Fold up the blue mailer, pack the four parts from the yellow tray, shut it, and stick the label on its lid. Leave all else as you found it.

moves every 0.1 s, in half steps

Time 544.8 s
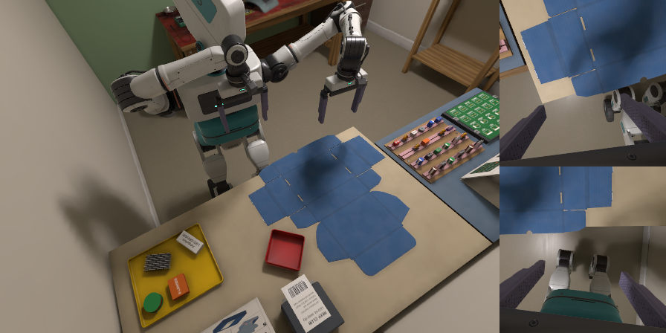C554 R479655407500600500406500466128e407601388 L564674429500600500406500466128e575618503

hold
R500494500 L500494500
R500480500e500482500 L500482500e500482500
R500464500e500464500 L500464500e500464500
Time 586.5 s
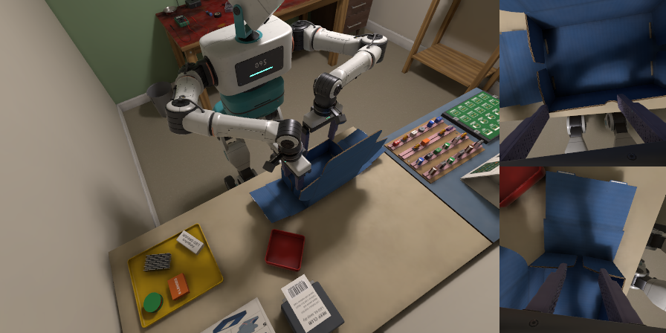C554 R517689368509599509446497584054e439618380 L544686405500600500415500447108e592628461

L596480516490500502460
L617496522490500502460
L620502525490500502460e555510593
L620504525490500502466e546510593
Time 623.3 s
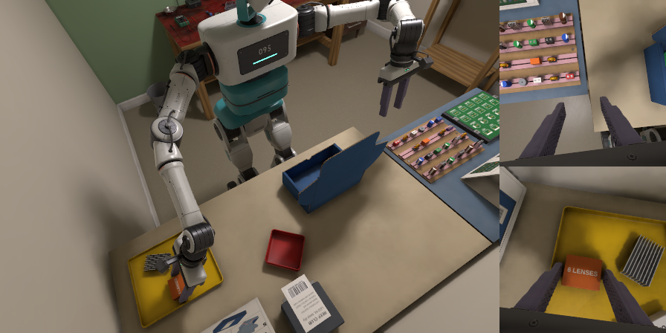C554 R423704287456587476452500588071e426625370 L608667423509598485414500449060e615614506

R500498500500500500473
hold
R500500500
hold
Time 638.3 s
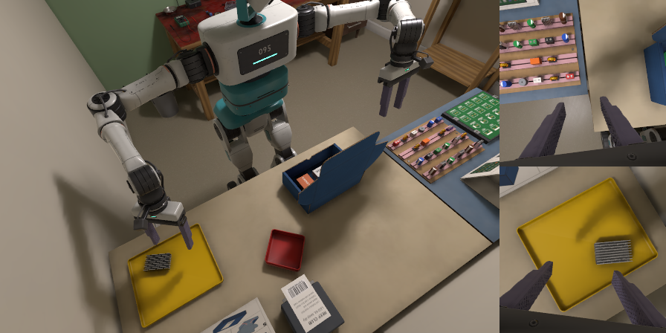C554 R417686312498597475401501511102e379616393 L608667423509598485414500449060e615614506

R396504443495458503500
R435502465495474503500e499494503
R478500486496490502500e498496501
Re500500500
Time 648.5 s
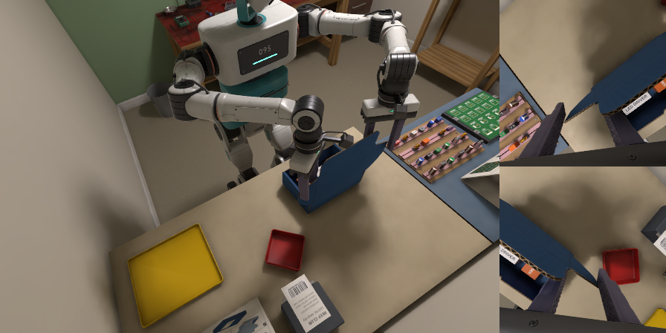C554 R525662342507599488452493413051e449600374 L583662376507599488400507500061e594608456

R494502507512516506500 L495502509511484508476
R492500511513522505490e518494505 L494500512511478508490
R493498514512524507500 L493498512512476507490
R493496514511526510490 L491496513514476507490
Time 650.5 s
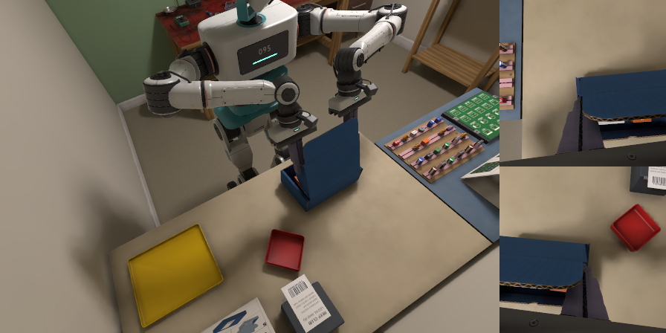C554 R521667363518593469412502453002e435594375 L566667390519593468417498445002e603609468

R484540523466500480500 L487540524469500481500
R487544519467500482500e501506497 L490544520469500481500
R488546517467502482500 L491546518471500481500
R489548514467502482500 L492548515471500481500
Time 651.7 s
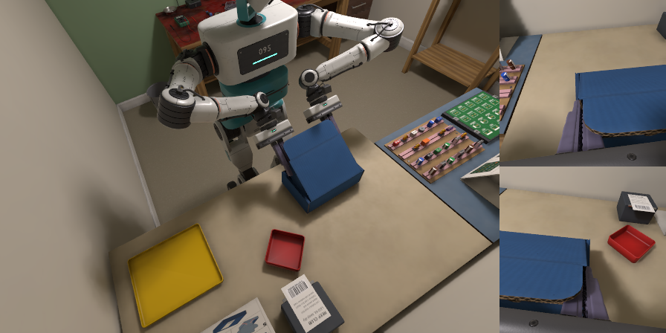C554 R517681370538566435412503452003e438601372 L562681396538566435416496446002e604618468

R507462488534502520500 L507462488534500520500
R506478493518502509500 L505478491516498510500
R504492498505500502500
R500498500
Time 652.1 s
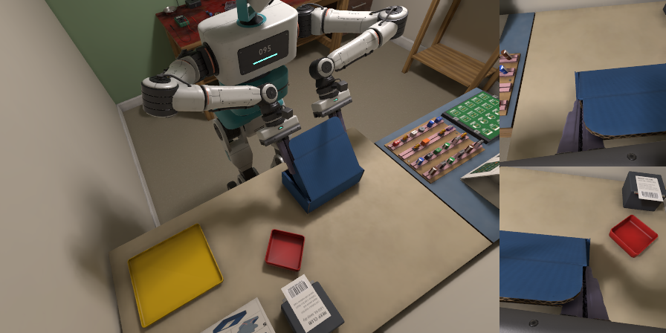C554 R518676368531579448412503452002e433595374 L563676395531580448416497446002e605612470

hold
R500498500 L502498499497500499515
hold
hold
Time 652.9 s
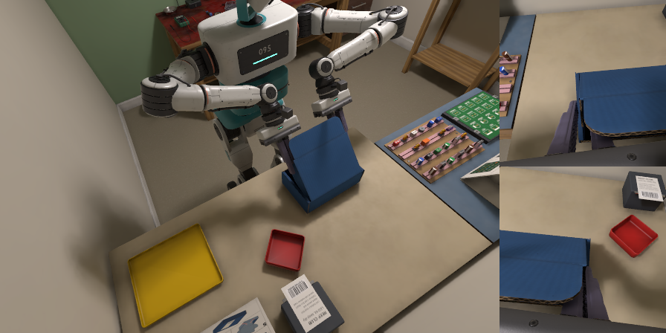C554 R518675368531579448412503452002e433595374 L563675395531579447416497446017e605612471

L491476537502502499500
L495458560504502498500
L520458561504498500500
L540458547505488506507
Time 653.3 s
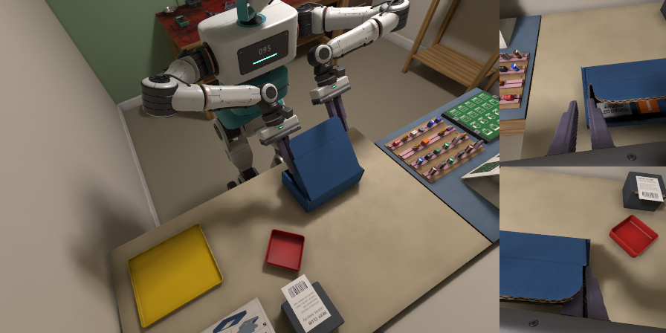C554 R518675368531579448412503452002e433594374 L564668405532579448416498446017e608608477

L533446522502466519500
R500500500499500498515 L519430502502446528513
R498500501 L510422493501440530500
R497500504 L506424490501440530517
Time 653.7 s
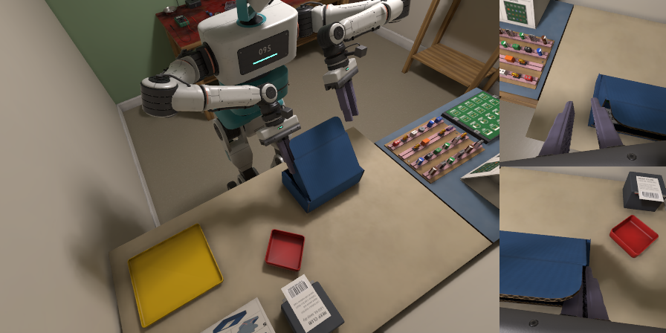C554 R518675368531579448412503452002e433595374 L569654407532586460440485421030e607602480

L500430487500440529500e476460474
L487440477499444527506
L462462462500452522500
L442482448500460520506e447472434
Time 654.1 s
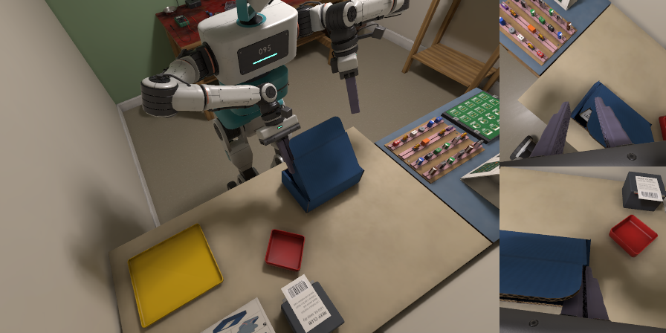C554 R518675369531579447412503452005e433594374 L566642402527592473481478404043e601595471

L429494438500462518500e438474430
R496504502495500498500 L425496434498462519507
R490520511484498494500 L423498435498464519500
R485532520473496490500 L423498435498464519506
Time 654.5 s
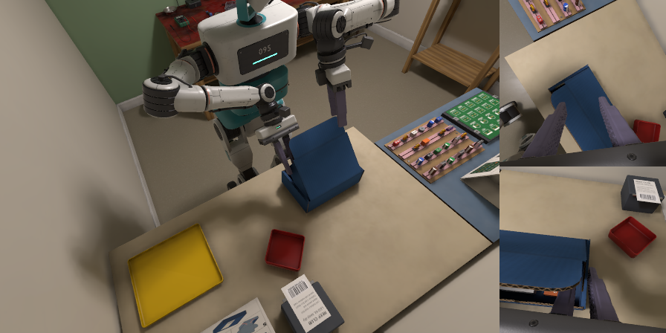C554 R517677370533575443412502452017e434596374 L550641388521596481513478403056e586591455

R483536526470496488500 L422498433498464519500
R486532522474496488483 L422498433498464519506
R492522506486496493500 L424498432498462519500
R497514493e507506501 L432500441497468517500
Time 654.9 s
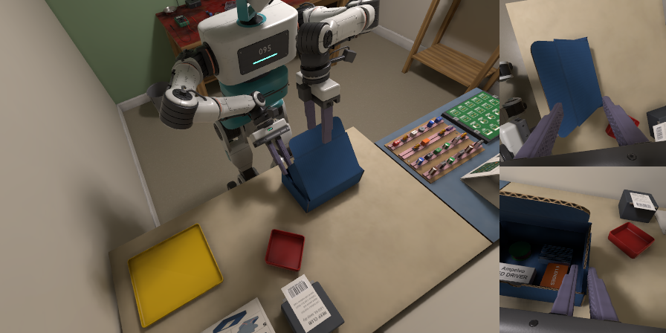C554 R514684373540562432414500449010e442604372 L533640374512598486543482411068e567591443

R498510487 L462500467497482508500
R500514491 L490500489
R499522494
R498526496 L502502499498502501500
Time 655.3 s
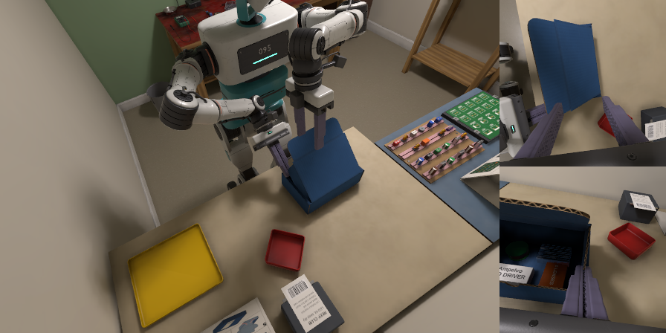C554 R514685372541561432414500449002e442605372 L527640370510599486550483415068e561592440

R497524499
hold
L502502495
hold
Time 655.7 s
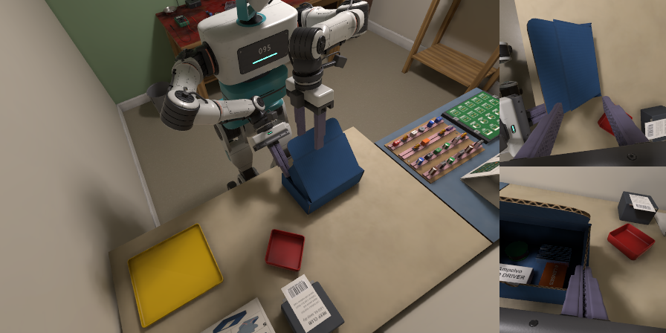C554 R514686372541560431414500449002e443605372 L527640370509598485550482415068e562592440

hold
hold
hold
L502502495
hold
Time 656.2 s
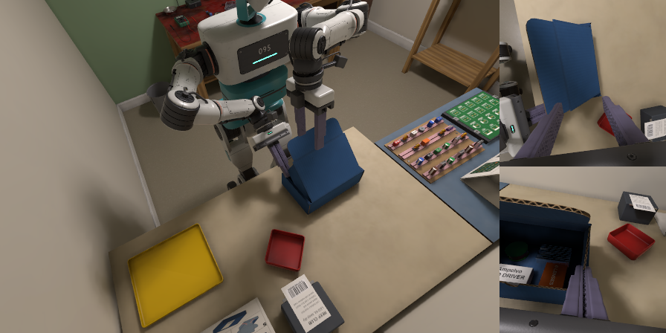C554 R514686372541560431414500449002e443605372 L528640370509598485550482415068e562592440

hold
hold
L498530496500498500500
L497556499
L494552507
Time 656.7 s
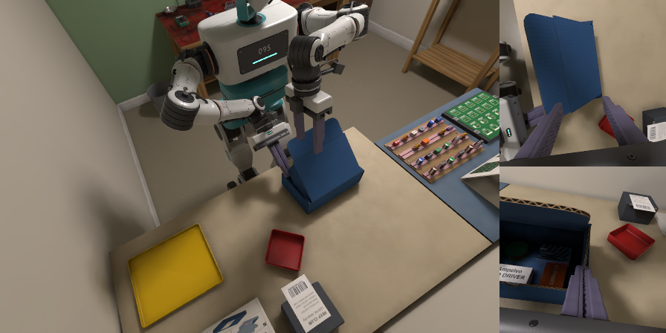C554 R514686372541560431414500449002e443605372 L527646370510598485551482416068e563595440

L491530513
L491518513
L492516511
L490524516
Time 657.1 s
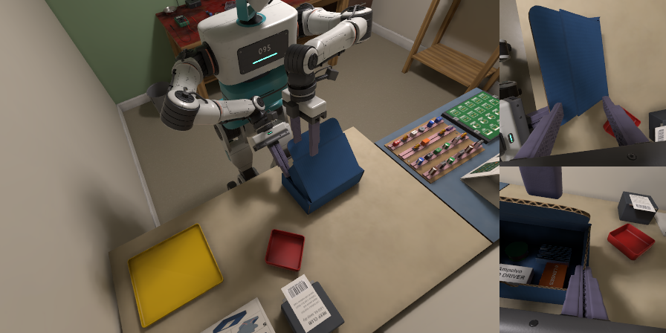C554 R514686372541560431414500449002e443605372 L525651373510598485551482416068e566597440

L486536522
L489542519
L491544513
L494546507503500501500
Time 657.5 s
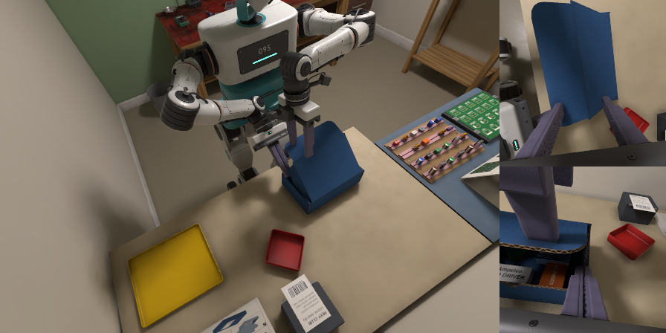C554 R514686372541560431414500449002e443605372 L523658377510598484551482416067e569600441

L498546501
L502542495
L506536490505500502500
L508532485506500504500
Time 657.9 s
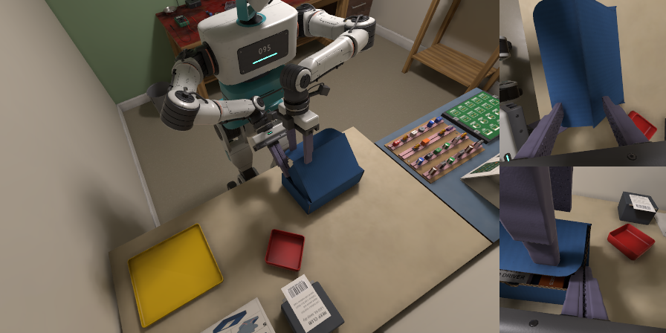C554 R514686372541560431414500449002e443605372 L523666377509599486551483416068e570604440

L511530481505500502500
L514526478505500502500
L515520475506500504489
L515514475507500506500
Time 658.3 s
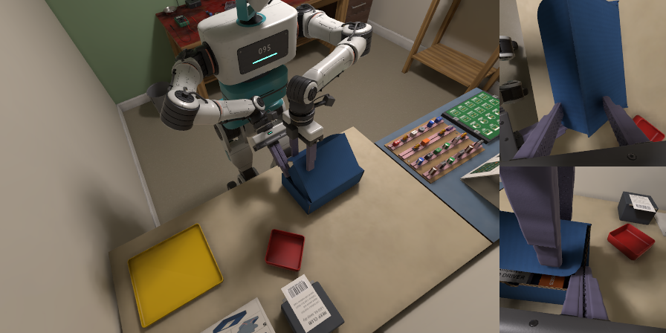C554 R514686372541560431414500449002e442605372 L525670374506599492551490415069e568607438

L515510475506500504482
L511506481494500496500
L507504488481500489477
L504500494476500487500
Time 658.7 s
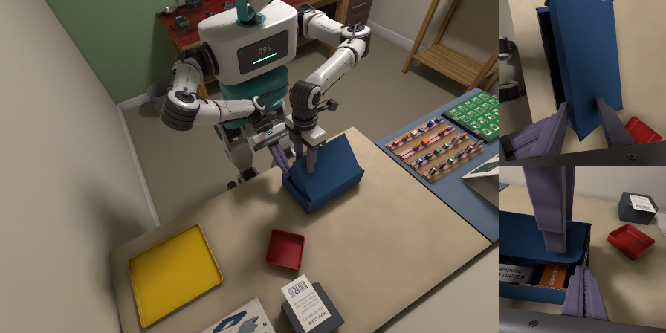C554 R514686371541560431414500449002e443605372 L526672371507599488551486415046e568608438

L502502495478500486494
L506502493478500486500
L504502494479500488495
L506504493481500487500
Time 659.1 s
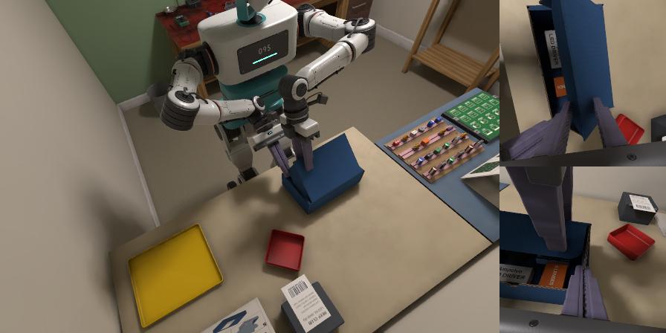C554 R514686371541560431414500449002e443605372 L526671371517594472549467419036e571605440

L504504494483500488500
L504504494488500493497
hold
L504504494
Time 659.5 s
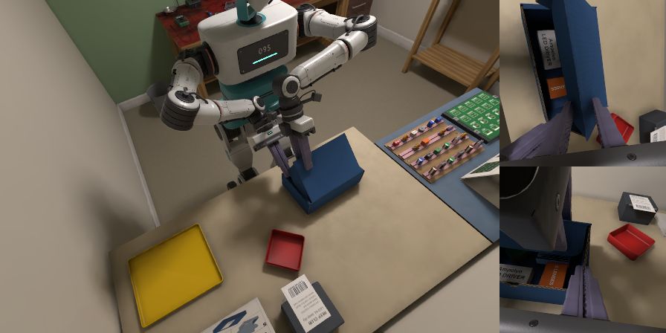C554 R514686371541559431414500449002e443605372 L526671371522590463547457423034e571603441

hold
R497522499
R496516497
R496510495
R496502495
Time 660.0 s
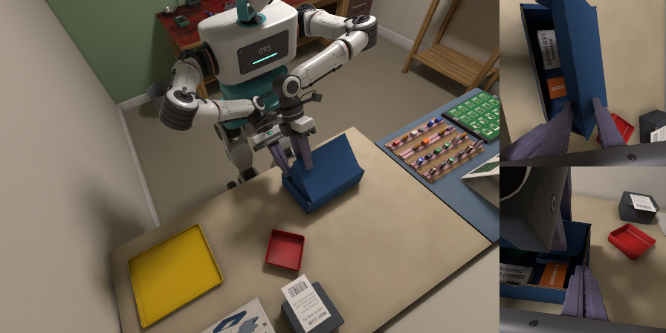C554 R514686371541560432414500448002e442605372 L526671371521591463547458422034e571603441

R488494493505500502510
R457490478507500492506
R423486459510502484508 L504506500
R411484438511502486500 L503516507491498491500
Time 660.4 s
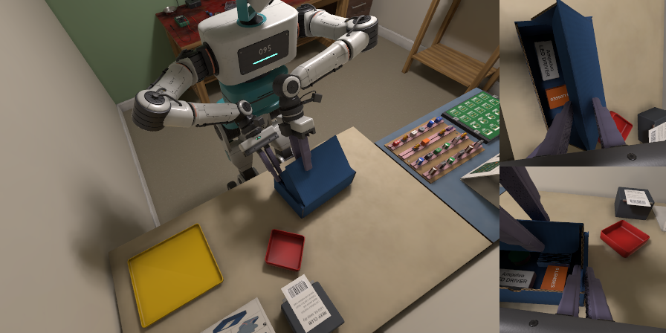C554 R504684366547562437416510447007e424603372 L526671370521590461546455423034e572603441

R419484419511504490506e321512552 L502528514481496483500
R449486398516520482500e365544546 L503540521476496478500
R475490381523540469505e422560528 L501548522476498478490
R494492370525554459500e470560507 L500554522477498480497
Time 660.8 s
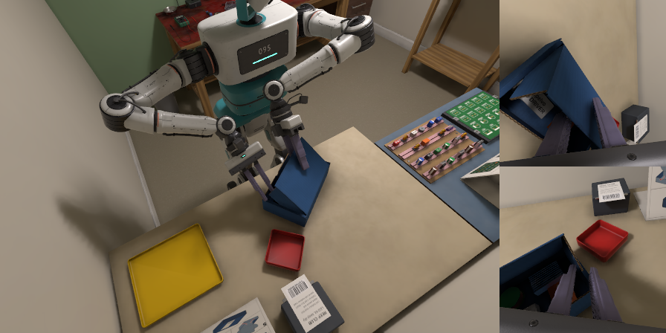C554 R497682346548564440412532465022e395610381 L524677373533574441539433437035e569603440

R506494369526562452505 L499554521481498483504
R510494367529564449500 L498540519501498493500
R504490339527572450504 L490542531527504510513
R499504498499498503500e498500501 L501502497500500500500
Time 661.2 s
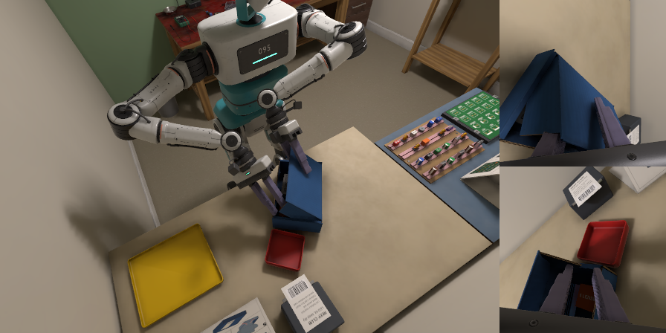C554 R505683336552565444422563501033e398617379 L526678369541571443544430444043e563606437

R481506511484486518500 L500500504490506494500
hold
hold
R500500496 L502502499498506501486
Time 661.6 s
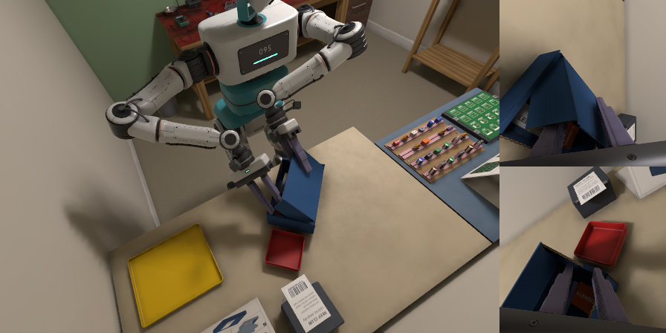C554 R503684338550565444418556491034e397616379 L526678370542566438540425447046e563605437

R495496498500502500496 L497502499500504500500
R482476513
R470456530498500501494
R471458532493490503500
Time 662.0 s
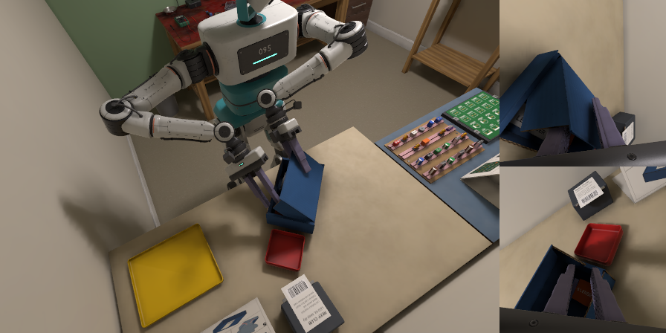C554 R498678342550565443417555490028e393615382 L526678369542566437539425447033e563605437

R480472518489478510500
R490492502484466514500
R497508493478456519500
R499514489475452523500
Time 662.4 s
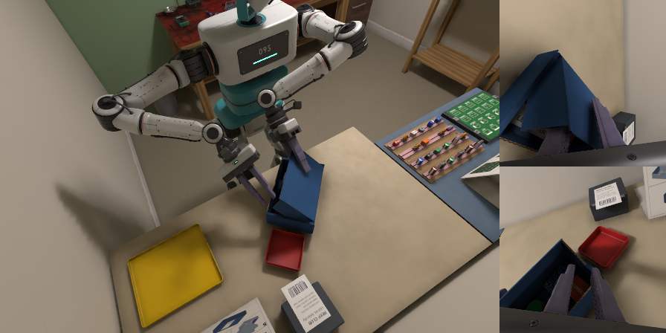C554 R496677343557564449418542460028e385615387 L526678369541566437539425447033e563605437

R501514488475452523500
R500514487476452520500
R498514487476452520500e494506505
R497514488474452521500
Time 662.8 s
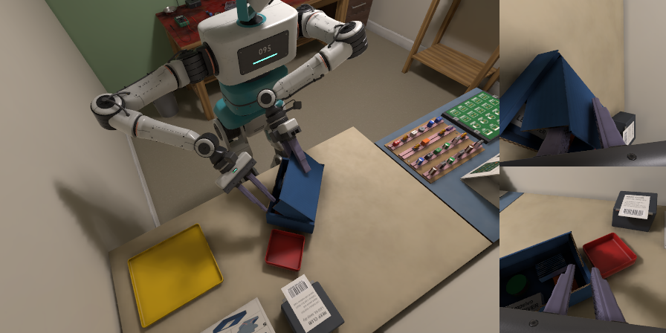C554 R496680340564566460434520428028e384615389 L526678369541566437539425447033e563605437

R498516490475452523500
R504516489478458519500
R510522489483468515500
R518530487491482509500
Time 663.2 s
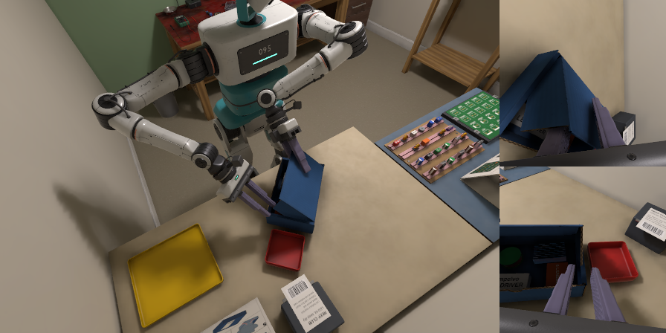C554 R497684338566568468455501411028e386613387 L526678369541566437539425447033e563605437

R526534485
R529536486
R529534486500500500472
R518522491
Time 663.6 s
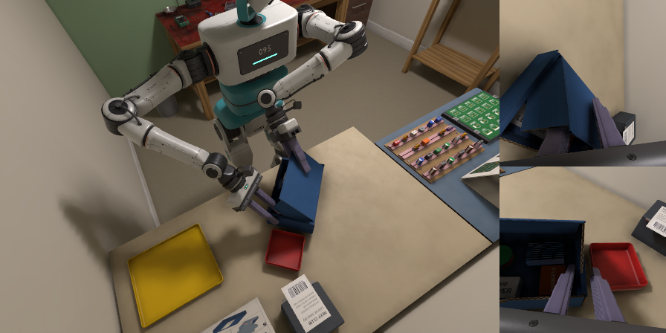C554 R503692335565569469456501410028e395614381 L526678369541566437539425447033e563605437

R507508497
hold
hold
hold
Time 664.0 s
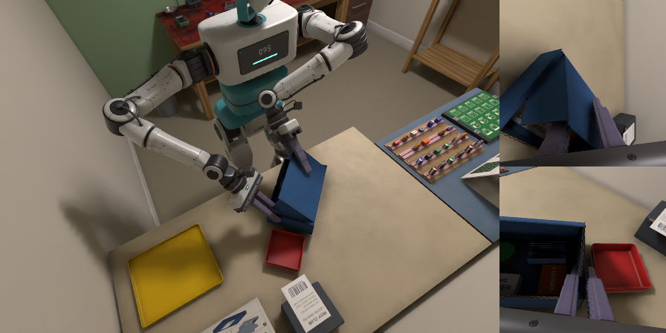C554 R504692335566569470458501409012e395614380 L527678369542566438540425447033e563605437

hold
R499500494
hold
hold
R502502504500510500500 L503500505504504503505
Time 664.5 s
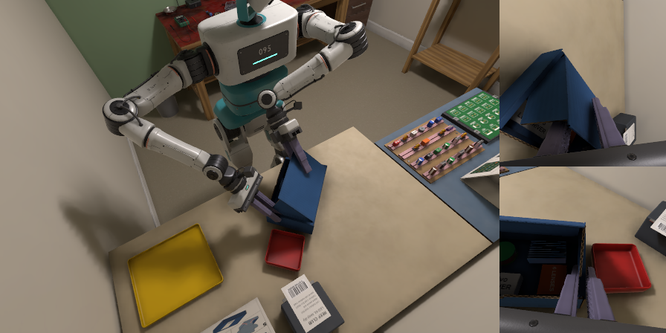C554 R504692335566569470459501409012e395614380 L527678369542566438540425447033e563605437

R506500513500516500500 L512498507504506505500
R509500520500520500500 L518494509506506508500
R508502523498522501500 L517494512509506509504
R511502528500524500500 L520492515509504509500
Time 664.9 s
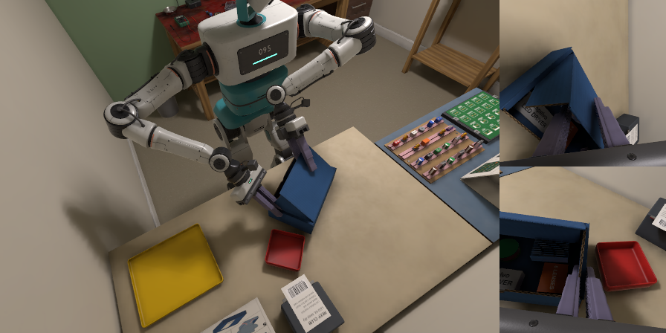C554 R505692340563569464451500413009e395617381 L531677371537570439541429443039e571604440

R511502532500524500500 L523492516511504510500
R514502535500524500500 L523490516513504509500
R516502539502524499500 L523490516513504509500
R516502543502522499500 L523492516513504509497
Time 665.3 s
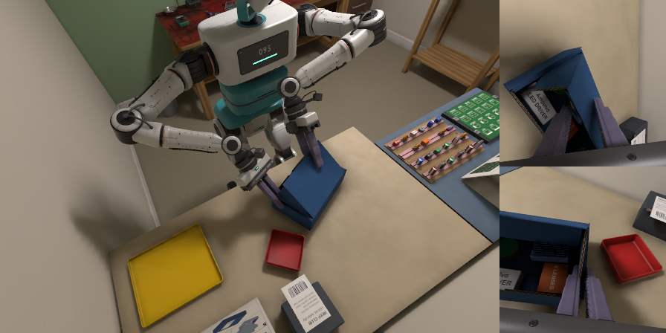C554 R508692347556568454437500422009e398622378 L537675375530578445544437436038e580602446

R516502543502522499500 L523490516513504509497
R516502543502522499500e551506478 L523490516515504508500
R516502543502520499500e559506479 L522490514514504507500
R516500543502518499500e558510482 L520492515513502505500
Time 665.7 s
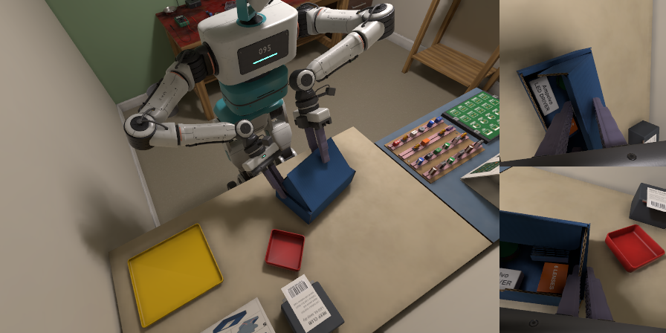C554 R511692356548568445425500434009e409624374 L542673378524585453546448428036e586601451

R515500541502518499500e557518484 L518494514513502505500
R513500538502516499500e558514488 L517492512513502505500
R512500534502514499500 L514494511512502503500
R510502531502512499500 L512494512510502502500
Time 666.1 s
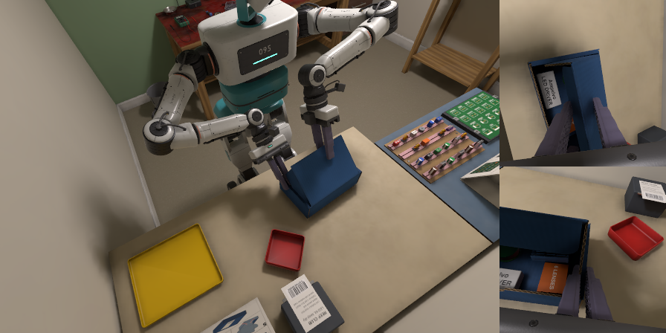C554 R513692364540568439416500445009e422627371 L545672381521590462547457423036e589600454

R509502524502510499500 L509496509508502503500
R506502517 L504498505
hold
hold
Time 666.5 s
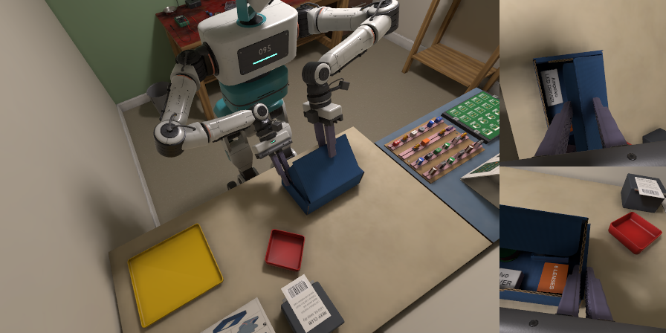C554 R514692367537568437414500450009e427629370 L547671382519592465547460421036e590600455

R501502502500498500521
hold
hold
R500500500
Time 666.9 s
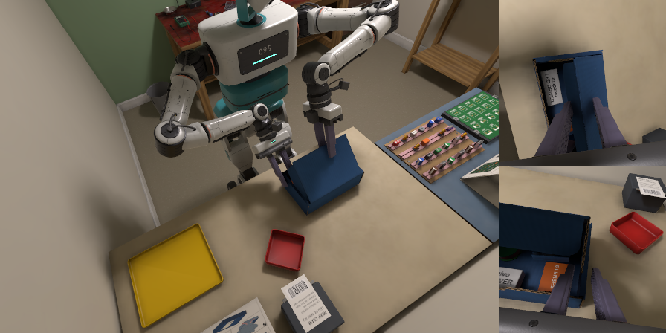C554 R515692367537568437414500449030e428629370 L546671382519592465546460421036e590600455

R497496504
R485476520
R473458537
R461456534
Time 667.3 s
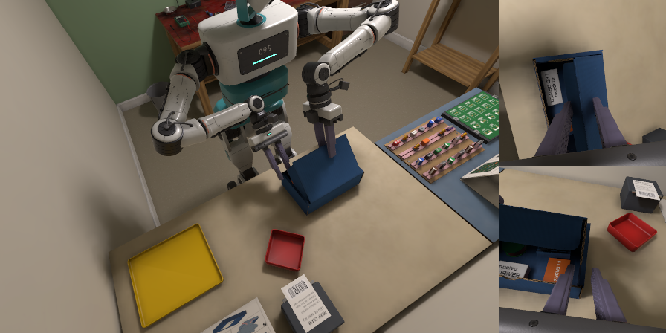C554 R511686373538568437414500449030e426627370 L546671382519592465546460421036e590600455

R450464517
R458482500
R480494496
R496500497
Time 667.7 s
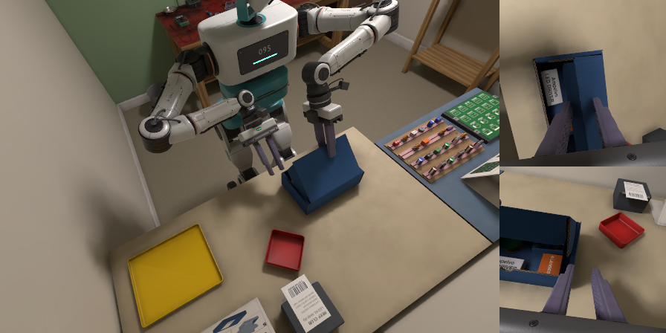C554 R504682374538568437414500449030e419624371 L546671382519592465546460421036e590600455

R500500500501500502500
hold
hold
R480498463504502503503 L498504496496502497500
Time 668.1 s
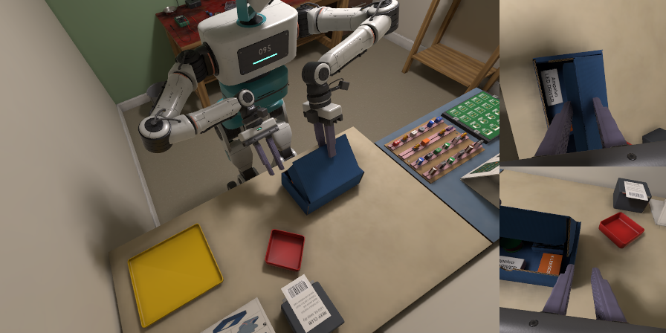C554 R503682373537569438414500449030e419624371 L546671382519591464546460421036e590600455

R462494425508504503506 L497506495494504496500
R461494403511514490500
R471496396514524478508 L499506498497502499500
R482498391515530471500 L497516504488500493500
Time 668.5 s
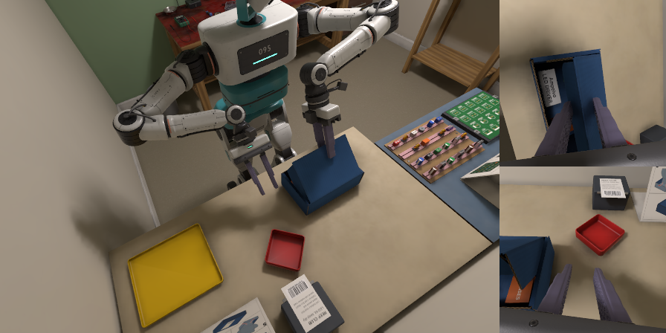C554 R496681352536571440409513461038e400622377 L546672382521589460544455422036e590600455

R489500388517536465500 L494528512478500486500
R499502390520544457500 L493534514472500482500
R511502393521550450500e504510498 L492538515471500481500
R518502394524554447500 L493540514469500481500
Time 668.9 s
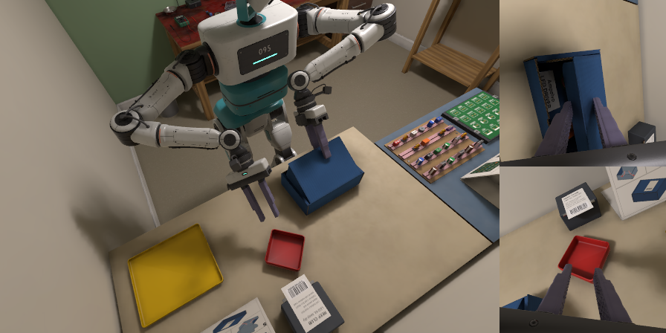C554 R496681328538568438411546497038e396624380 L544679385533575442536433435036e588602452

R524504396525556446500 L493536512473500486503
R527504399524556444500 L494524512496500497500
R530504400524556444500 L494512510520502510509
R527504399524556444500 L495504509531500519500
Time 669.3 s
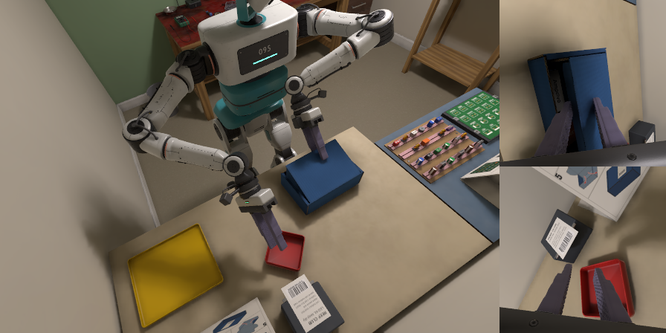C554 R501682308538565435439571535038e404629376 L543683386533573440535432436036e586605450

R526504406522554448500 L495502509534500520518e515484517
R515504442513534467500 L495498509534500520500
R507502481 L494498510532500520513
L492500515531500519500
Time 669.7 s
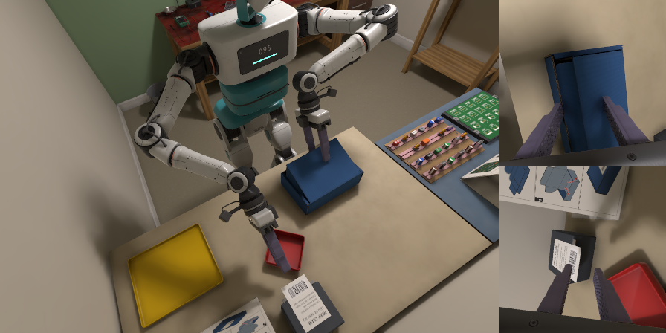C554 R504683295537563432470577556038e412632374 L542682389520591463545458421068e590603453

L492500515530502517500
R503502501500500500500 L491512513524502513500
L494526510513500509500
L495534509506500504500
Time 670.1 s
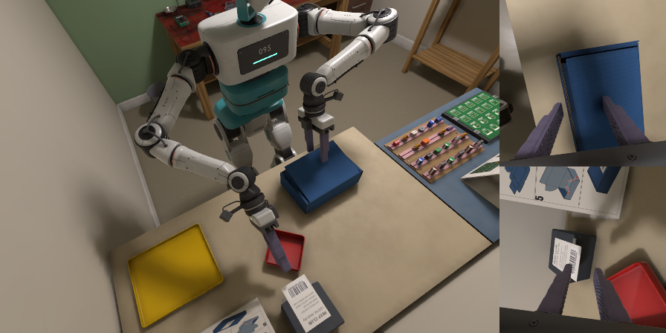C554 R504683295537563432470577555038e412633374 L541685391511596476547474416068e590605453

L496536506505500502500
L497536504
L499532503
L498518501
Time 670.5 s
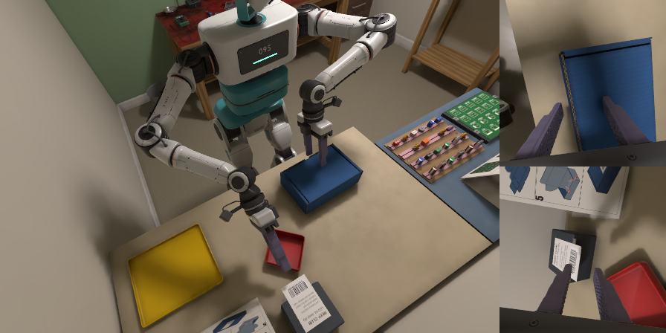C554 R504683295537563432470578555038e412633374 L540691392511597477547474416068e590609452

R500500500 L500508500501500502495
L507484492504500503500
L516456482509500505482
L532448460512500507500
